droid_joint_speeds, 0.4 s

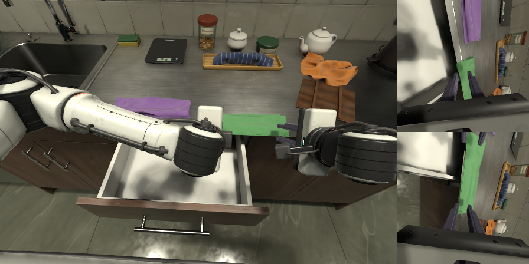R joints 84 62 -103 140 28 -76 0, 463 -216 946, 70 1 -71, 71 -1 70, 26. L joints 79 15 -97 121 30 -90 13, 461 -32 945, 69 -17 -70, 71 0 70, 29. Torso joints 381. Base. Head 3 52. Camera 145 4 1343, 61 3 -79, 5 -100 0

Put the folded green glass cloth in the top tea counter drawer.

[-0.05, -0.04, -0.02, -0.12, -0.05, 0.08, -0.01, 0.61, -0.04, 0.00, -0.03, -0.11, -0.06, 0.11, -0.03, 0.61, 0.000, 0.000, 0.000, 0.000, 0.00, 0.00]
